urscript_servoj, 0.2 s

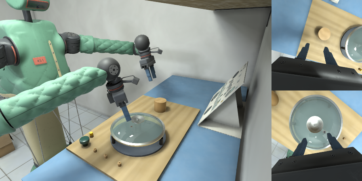R joints 73 37 -71 110 -109 88 24, 762 -51 960, 21 17 -96, 71 -70 3, 69. L joints 71 59 -64 122 -110 94 62, 717 287 1014, 32 2 -95, 7 -100 0, 50. Torso joints 642. Base. Camera 1124 -537 1325, -49 78 -39, 85 53 -3
servoj([1.2694, 0.6404, -1.2451, 1.9256, -1.8999, 1.5401, 0.4110]) # right
rq_move(95) # right
servoj([1.2387, 1.0222, -1.1174, 2.1263, -1.9279, 1.6492, 1.0810]) # left
rq_move(140) # left
set_torso([0.642])
set_base([0.000, 0.000, 0.0000])

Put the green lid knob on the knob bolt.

servoj([1.2791, 0.7164, -1.2609, 1.9947, -1.8096, 1.5747, 0.1362]) # right
rq_move(107) # right
set_base([0.000, 0.000, 0.0006])
